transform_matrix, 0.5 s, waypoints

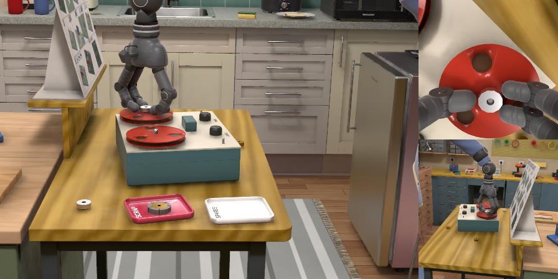R 788 -79 99, 0 0 -100, 88 -47 0, 27, tips 0 -26 159, 15 24 160, -15 24 160. Base. Camera 355 1443 512, 18 -94 -29, -98 -19 2
matrix: 0.467 0.884 -0.002 0.788 0.884 -0.467 -0.004 -0.079 -0.005 0.000 -1.000 0.099; gripper: 0.027; thumb: 0.000 -0.026 0.159; index: 0.015 0.024 0.160; middle: -0.015 0.024 0.160
base: 0.000 0.000 0.000

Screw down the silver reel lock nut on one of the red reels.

matrix: 0.503 0.864 -0.003 0.788 0.864 -0.503 -0.003 -0.079 -0.004 -0.001 -1.000 0.099; gripper: 0.017; thumb: 0.000 -0.021 0.159; index: 0.015 0.019 0.160; middle: -0.015 0.019 0.160
base: 0.000 0.000 -0.001
